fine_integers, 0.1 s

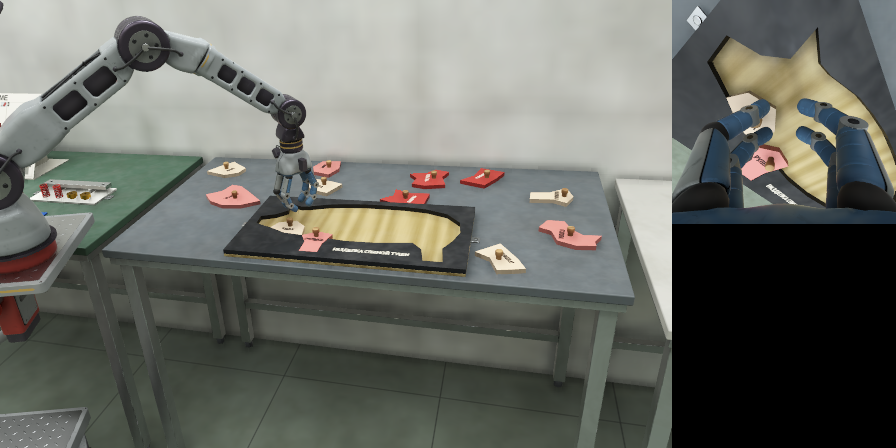R 900 243 70, 1 0 -100, 81 59 1, 29, tips 18 -23 147, 18 23 146, -18 22 146, -18 -22 146. Base. Camera 965 -1230 739, 2 89 -45, 100 -6 -6
89953,24253,7031,14202,27959,51,2948,1842,-2263,14698,1842,2285,14629,-1842,2215,14643,-1842,-2229,14647,0,0,0

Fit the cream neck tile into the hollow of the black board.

90013,24331,6932,14195,27971,38,2973,1842,-2279,14701,1842,2285,14623,-1842,2227,14637,-1842,-2212,14639,2492,-867,382
